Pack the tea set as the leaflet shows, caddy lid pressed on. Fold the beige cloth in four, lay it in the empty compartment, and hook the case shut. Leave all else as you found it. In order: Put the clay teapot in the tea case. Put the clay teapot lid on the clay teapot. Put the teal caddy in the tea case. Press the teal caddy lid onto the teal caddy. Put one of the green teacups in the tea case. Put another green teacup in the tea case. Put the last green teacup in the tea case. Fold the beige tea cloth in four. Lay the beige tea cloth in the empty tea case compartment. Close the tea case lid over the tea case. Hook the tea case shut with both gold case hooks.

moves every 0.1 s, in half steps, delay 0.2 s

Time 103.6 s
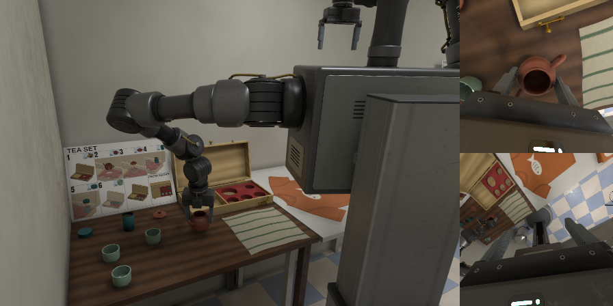C517 R594489519500600500600500506110e634433454 L475639486501599514600500492073e430534452

hold
hold
hold
hold
L508498515500502500500
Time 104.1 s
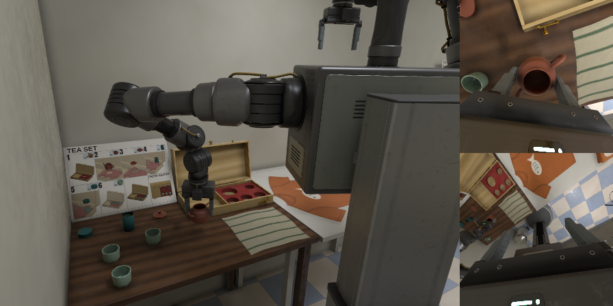C517 R594489519500600500600500506110e634433454 L475634486501599514600500492073e429530451

L515496536500506500500
L526496569500512500500
L534494594500518500500
L542492611500520500500
L545492615500520500500e554494593
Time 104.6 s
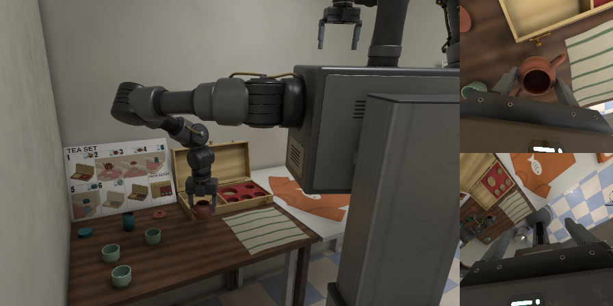C517 R594488519500600500600500506110e634433454 L479633495502599514599500487073e432530457

L545492615500520500500e560494590
L543492617502522500500e563490586
L545492617502522500500
L543492617502520502500
L545494617502520502500
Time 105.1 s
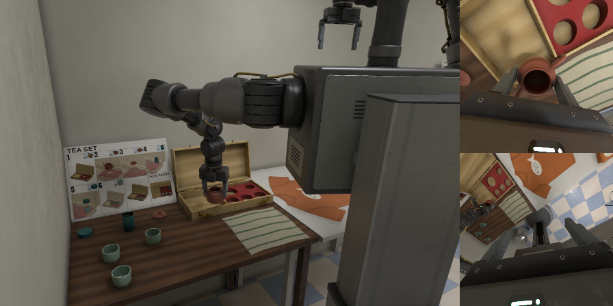C517 R594489519500600500600500506110e634433453 L490632523505599513595499469073e445529479

L545498619502520500500
L543502613500520500500e590504566
L540504605500520500500e596508565
L532504584502516502500e582510551
L522506555502510502500e557510530
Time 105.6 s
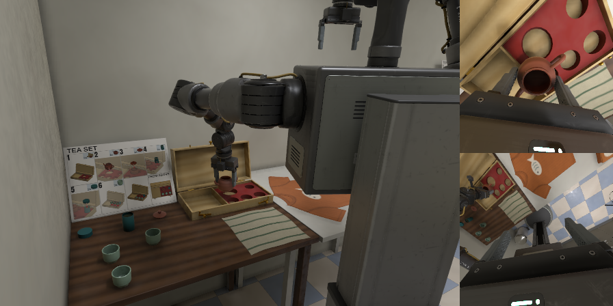C517 R594489519500600500600500506110e634433453 L500632551507599511588499453073e465530497

L510502527
L501500508
hold
hold
hold
